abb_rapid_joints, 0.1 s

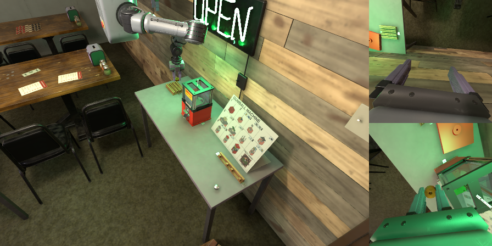R joints 90 49 -122 134 -65 -22 -85, 284 -221 1051, 0 0 -100, 97 -25 0, 27. L joints -12 122 4 107 -71 27 117, 395 506 1293, 0 0 -100, 0 100 0, 94. Torso joints 627. Base. Camera -184 -1399 1854, 29 66 -70, 91 -41 0
T_ROB_R: MoveAbsJ [90.0,48.8,-122.3,134.0,-65.2,-22.1,-85.2], vmax, fine, tool0;
T_ROB_R: g_MoveTo 26.9;
T_ROB_L: MoveAbsJ [-12.1,122.2,4.3,107.3,-70.5,27.1,116.7], vmax, fine, tool0;
T_ROB_L: g_MoveTo 94.0;
Set_torso [626.6];
Set_base [0.0,0.0,0.0];

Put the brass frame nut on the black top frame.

T_ROB_R: MoveAbsJ [96.1,54.4,-121.4,130.4,-66.9,-14.0,-111.9], vmax, fine, tool0;
T_ROB_R: g_MoveTo 0.5;
T_ROB_L: MoveAbsJ [-12.2,122.3,4.3,107.2,-70.6,27.1,116.7], vmax, fine, tool0;
Set_base [-0.2,0.0,0.0];
